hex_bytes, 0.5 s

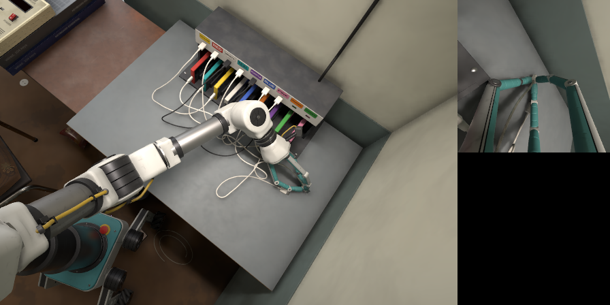R 292 822 164, 63 59 -50, -31 -40 -86, 6, tips 0 -9 199, 9 5 199, -6 5 199. Base. Camera 841, 8 95 31, 100 -8 0

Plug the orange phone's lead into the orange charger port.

891853789800800800FFF800800800800800800800800800800800800
